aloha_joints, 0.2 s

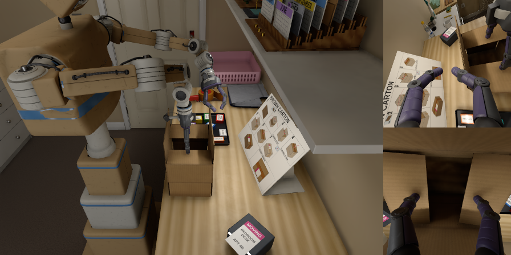R joints 93 -9 -115 71 -66 7 81, 405 -36 209, 6 0 -100, -1 100 0, 114, tips 0 -66 148, 0 64 149. L joints 69 27 -69 70 -50 10 116, 534 58 313, 24 -77 -60, -93 0 -38, 16, tips 0 17 146, 0 -16 147. Torso joints 674. Base. Camera 441 -839 872, -2 80 -60, 100 1 -2
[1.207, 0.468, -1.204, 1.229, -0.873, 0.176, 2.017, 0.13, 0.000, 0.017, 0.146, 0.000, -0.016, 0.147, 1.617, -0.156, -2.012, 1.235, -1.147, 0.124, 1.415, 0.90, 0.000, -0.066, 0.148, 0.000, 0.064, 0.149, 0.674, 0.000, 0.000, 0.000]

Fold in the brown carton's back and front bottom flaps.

[1.197, 0.474, -1.202, 1.243, -0.869, 0.169, 2.018, 0.13, 0.000, 0.017, 0.146, 0.000, -0.016, 0.147, 1.614, -0.155, -2.013, 1.235, -1.145, 0.124, 1.415, 0.92, 0.000, -0.068, 0.147, 0.000, 0.065, 0.148, 0.674, 0.000, 0.000, 0.000]
